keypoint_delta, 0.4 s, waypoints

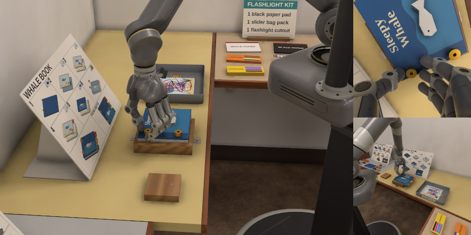R -91 725 1137, 0 100 0, 83 0 -56, 28, tips 0 -27 176, 30 24 178, 0 24 178, -30 24 178. Base. Camera 804, -1 52 85, 100 1 0

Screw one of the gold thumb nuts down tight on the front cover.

R500500500508499494491499506t500505500i500495500m500494500r500495500 B500500500
